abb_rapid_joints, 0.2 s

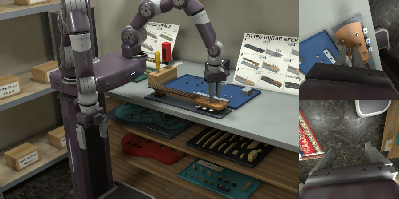R joints 32 22 28 120 0 9 -32, 301 -338 86, 0 0 -100, 0 100 0, 94. L joints 17 36 24 93 0 27 127, 449 304 82, 1 0 -100, -59 -81 -1, 21. Torso joints 748. Base. Camera 1285 -1154 767, -60 70 -39, 77 63 -5
T_ROB_R: MoveAbsJ [31.9,22.1,28.4,120.3,0.2,9.2,-32.1], vmax, fine, tool0;
T_ROB_R: g_MoveTo 94.0;
T_ROB_L: MoveAbsJ [16.5,35.5,24.3,92.7,0.1,27.0,127.1], vmax, fine, tool0;
T_ROB_L: g_MoveTo 21.4;
Set_torso [747.6];
Set_base [0.0,0.0,0.0];

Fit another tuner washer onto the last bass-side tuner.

T_ROB_R: MoveAbsJ [31.9,22.2,28.4,120.3,0.2,9.3,-32.0], vmax, fine, tool0;
T_ROB_L: MoveAbsJ [16.5,34.1,23.8,93.4,0.1,28.5,127.1], vmax, fine, tool0;
Set_base [0.1,0.1,0.0];
